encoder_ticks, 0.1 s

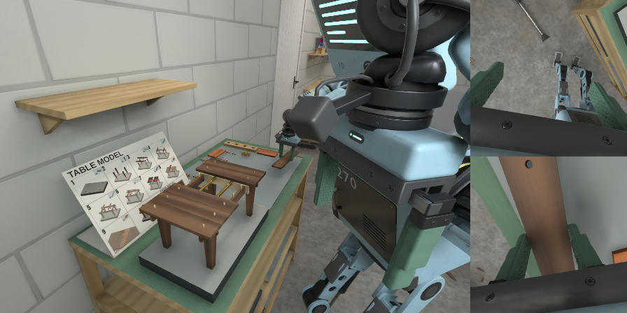R joints 78 143 -101 133 -92 53 -54, 56 -556 83, 0 -1 -100, 68 -74 0, 49. L joints 150 55 -95 98 120 -115 49, 400 318 439, 0 0 -100, 0 -100 0, 110. Torso joints 470. Base. Camera 573 490 621, -21 -88 -43, -97 22 1
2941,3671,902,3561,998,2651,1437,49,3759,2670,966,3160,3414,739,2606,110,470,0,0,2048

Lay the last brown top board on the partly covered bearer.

2918,3630,1007,3604,1023,2703,1609,40,3759,2670,966,3160,3414,739,2606,110,470,0,0,2048
